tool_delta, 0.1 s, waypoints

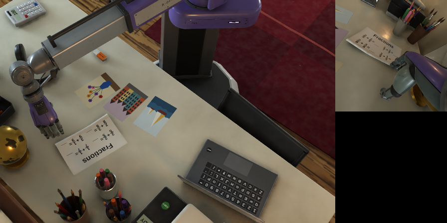R -353 1215 668, 1 99 16, 48 14 -87, 70, tips 15 5 122, 21 90 123, 4 90 123, -12 90 119, -28 91 104. Camera 1264, 3 86 51, 100 -3 0

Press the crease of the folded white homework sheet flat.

R545502504500499500501t500499501i500499500m499501500r500500500l500500501
